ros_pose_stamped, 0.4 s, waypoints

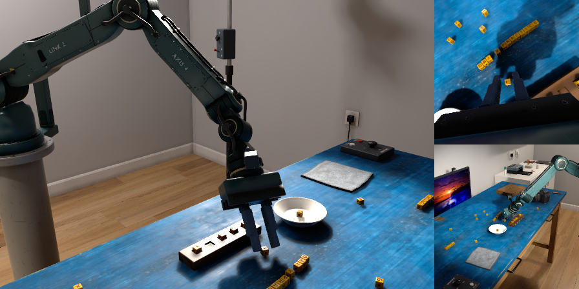R 579 -240 824, 25 -60 -76, -92 -38 0, 24. Camera 526 -831 1216, -5 94 -33, 100 5 -1
pose: {position: {x: 0.5791, y: -0.2402, z: 0.8238}, orientation: {x: 0.781, y: -0.522, z: 0.287, w: 0.190}}
gripper: {position: 0.0242}

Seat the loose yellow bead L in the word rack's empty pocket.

pose: {position: {x: 0.5790, y: -0.2402, z: 0.8212}, orientation: {x: 0.781, y: -0.521, z: 0.286, w: 0.190}}
gripper: {position: 0.0002}
